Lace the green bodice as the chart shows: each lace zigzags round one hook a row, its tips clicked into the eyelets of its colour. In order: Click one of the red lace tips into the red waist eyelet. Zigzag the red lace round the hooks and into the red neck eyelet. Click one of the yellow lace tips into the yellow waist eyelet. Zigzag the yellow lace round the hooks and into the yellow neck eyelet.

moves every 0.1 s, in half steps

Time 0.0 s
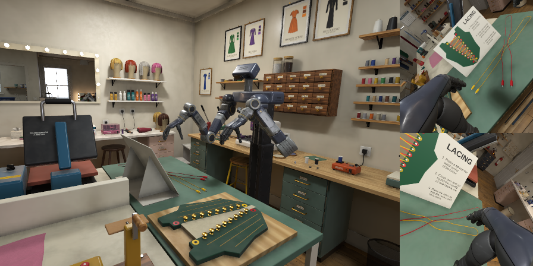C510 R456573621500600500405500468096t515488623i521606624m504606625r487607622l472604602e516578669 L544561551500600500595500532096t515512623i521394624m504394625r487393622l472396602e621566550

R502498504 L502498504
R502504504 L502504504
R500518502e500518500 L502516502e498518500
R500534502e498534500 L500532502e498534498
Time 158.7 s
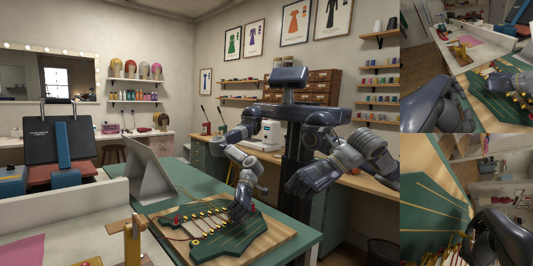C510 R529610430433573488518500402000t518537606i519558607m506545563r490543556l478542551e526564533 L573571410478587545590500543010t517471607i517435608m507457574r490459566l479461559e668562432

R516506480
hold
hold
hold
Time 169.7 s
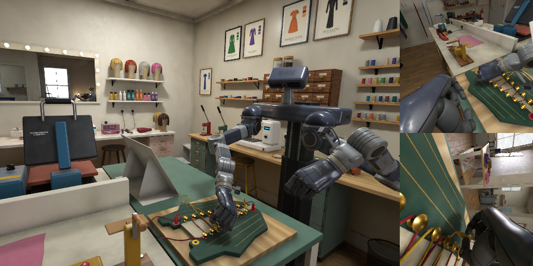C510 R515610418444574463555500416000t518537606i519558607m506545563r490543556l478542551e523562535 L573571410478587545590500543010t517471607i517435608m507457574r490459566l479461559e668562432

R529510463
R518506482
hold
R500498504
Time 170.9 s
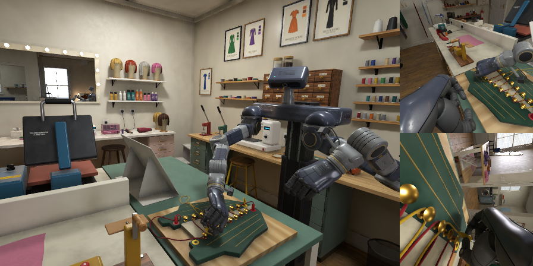C510 R506609417443573462555500416000t518537606i519558607m506545563r490543556l478542551e526562532 L573571410478587545590500543010t517471607i517435608m507457574r490459566l479461559e668562432

R460486566e447502559
R455494574e450508567
R451496577e456510570
R451498577e462508572
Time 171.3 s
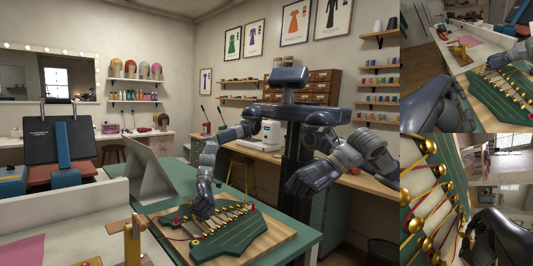C510 R495608432443573462555500416000t518537606i519558607m506545563r490543556l478542551e515563548 L573571410478587545590500543010t517471607i517435608m507457574r490459566l479461559e668562432

R451496577
R451488575
R452466573500500500500
R454444568
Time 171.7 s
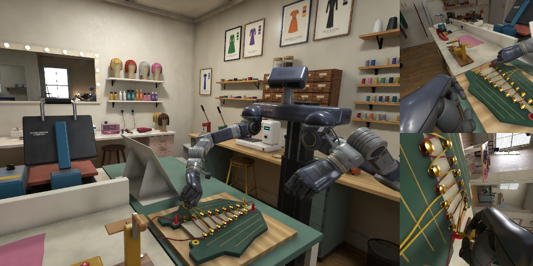C510 R484603448443573462555500416000t518537606i519558607m506545563r490543556l478542551e508564563 L573571410478587545590500543010t517471607i517435608m507457574r490459566l479461559e668562432

R463424556494506503500e479470552
R474408543488514505500e480460546
R483400536486518505500e485464537
R487396531484520505500e489464531
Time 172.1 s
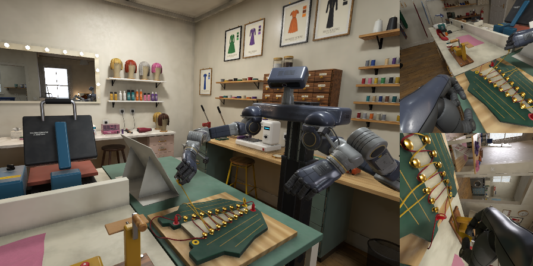C510 R478582457436567462546494412000t518537606i519558607m506545563r490543556l478542551e504557575 L573571410478587545590500543010t517471607i517435608m507457574r490459566l479461559e668562432

R487396531484520505500e491462531
R487398531482522506500
R489398533480524506500
R493398535481526508500
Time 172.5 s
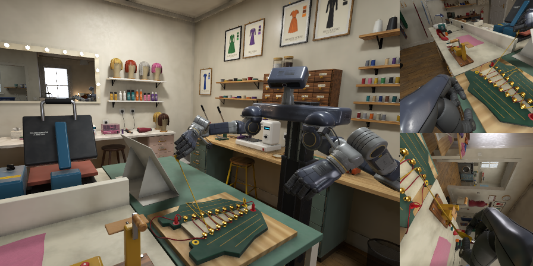C510 R475559464427559465531483406000t518537606i519558607m506545563r490543556l478542551e502551581 L573571410478587545590500543010t517471607i517435608m507457574r490459566l479461559e668562432

R493398539479526508500
R494400541477528508500e499486510
R486406547479528508500e499486510
R481410552479526508500e499484512
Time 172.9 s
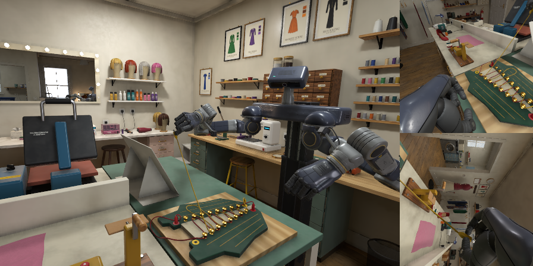C510 R472538473418549472513468406000t518537606i519558607m506545563r490543556l478542551e502548584 L573571410478587545590500543010t517471607i517435608m507457574r490459566l479461559e668562432

R473414559481524508500e500482518
R467416561483524508500e500480520
R464420564483522508500e500482524
R462424566483520508500
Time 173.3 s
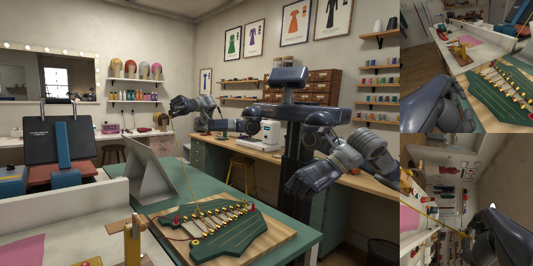C510 R464519487411541481499455410000t518537606i519558607m506545563r490543556l478542551e502544589 L573571410478587545590500543010t517471607i517435608m507457574r490459566l479461559e668562432

R462426566485520507500
R464430564486518505500
R469440553490514503500
R476450540494508503500
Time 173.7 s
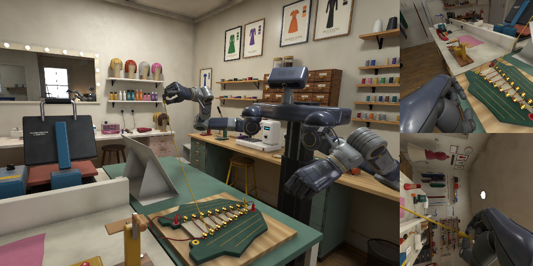C510 R457505499408537488490448415000t518537606i519558607m506545563r490543556l478542551e502540594 L573571410478587545590500543010t517471607i517435608m507457574r490459566l479461559e668562432

R481458532
R484466526e503480514
R491480515e503484510
R499492508
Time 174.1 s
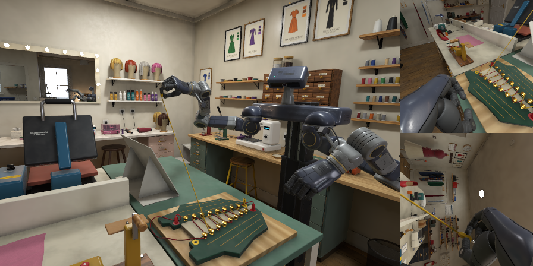C510 R454499503408537488490447416000t518537606i519558607m506545563r490543556l478542551e503536596 L573571410479587545590500543010t517471607i517435608m507457574r490459566l479461559e668562432

hold
hold
hold
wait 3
R507522485506498495500
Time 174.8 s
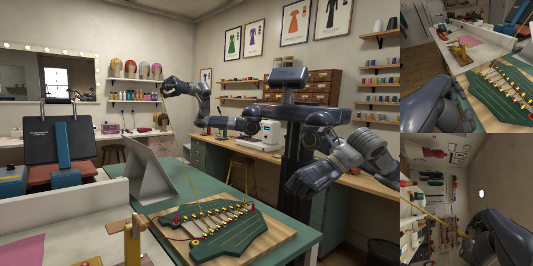C510 R454499503408537488490447416000t518537606i519558607m506545563r490543556l478542551e503536597 L573571410478587545590500543010t517471607i517435608m507457574r490459566l479461559e668562432

R515546467511496491500
R520564452515492489500
R523576442519490484500
R525582440520492482500e496504460
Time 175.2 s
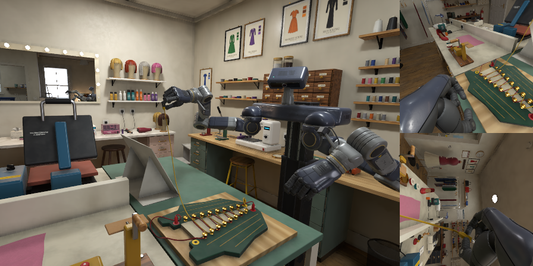C510 R458515491413548488490460409000t518537606i519558607m506545563r490543556l478542551e502538590 L573571410479587545590500543010t517471607i517435608m507457574r490459566l479461559e668562432

R525582440521492484500e498500458
R523584444523490484500
R519588448522490482500
R516592454519490484500
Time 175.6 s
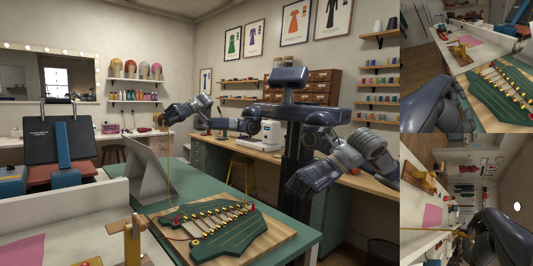C510 R463535478420560492493477403000t518537606i519558607m506545563r490543556l478542551e502539580 L573571410478587545590500543010t517471607i517435608m507457574r490459566l479461559e668562432

R512596461515492487500
R507600467515494487500e503532470
R504602474515494489500e504530476
R502602478513492489500e504534480
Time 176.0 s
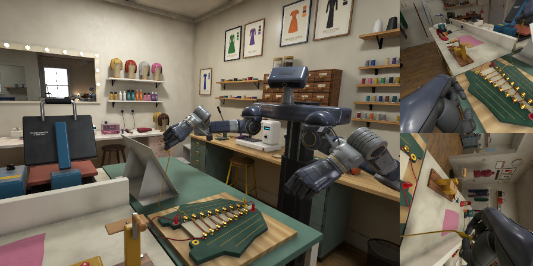C510 R465558470427568496496490401000t518537606i519558607m506545563r490543556l478542551e503546574 L573571410478587545590500543010t517471607i517435608m507457574r490459566l479461559e668562432

R502604478513492489500e506536477
R504600476513494489500e509536469
R507594469513494489500e513532463
R515586463e514532461
